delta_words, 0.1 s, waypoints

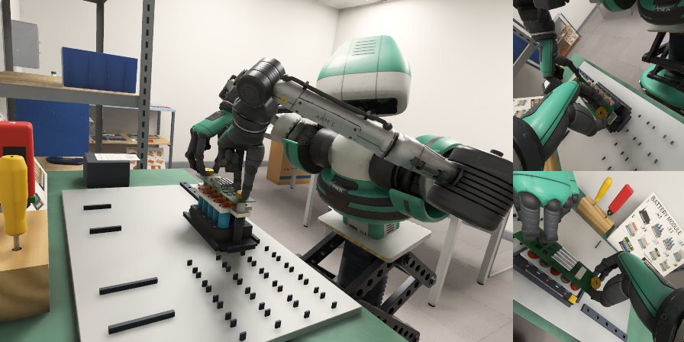R -89 185 732, 0 100 1, -77 1 -64, 23, tips 15 27 125, 24 65 126, 6 65 125, -10 43 56, -22 42 51. L -1 182 592, 0 100 -1, 21 -1 -98, 22, tips 15 -27 124, 24 -64 126, 6 -66 125, -10 -42 56, -22 -42 51. Base. Camera 313, 3 24 97, 99 -13 0

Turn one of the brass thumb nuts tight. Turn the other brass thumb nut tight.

R left 1 up 1 near 1 ccw 46 open 4t499499500i500501500m500502500r500498505l501499503 L up 1 away 1 ccw 46 open 5t500502500i500496500m500498500r500500503l500501504 B500500500
